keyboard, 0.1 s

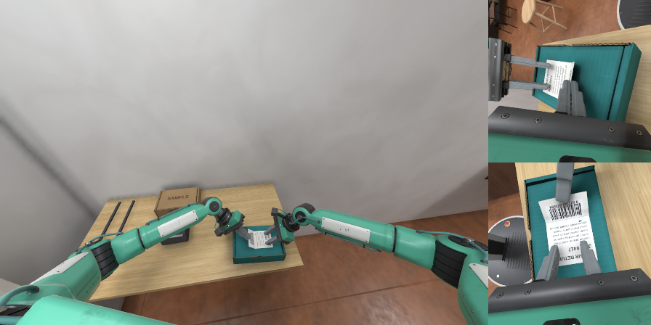R 102 715 359, -59 81 -3, -6 -1 100, 34. L 13 702 358, 69 67 -26, -70 72 -2, 0. Base. Head 10 39. Camera 795, 0 63 77, 100 0 0

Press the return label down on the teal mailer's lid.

R> a1 L> a7 r3 z12
